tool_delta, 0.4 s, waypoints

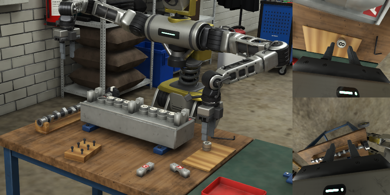R -334 511 2101, 0 100 0, 66 0 75, 40. L 249 670 1612, 0 100 0, 56 0 83, 42. Base. Camera 738, 1 31 95, 100 -4 0

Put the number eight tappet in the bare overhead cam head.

R500500500 L500500526500500500500 B500500500
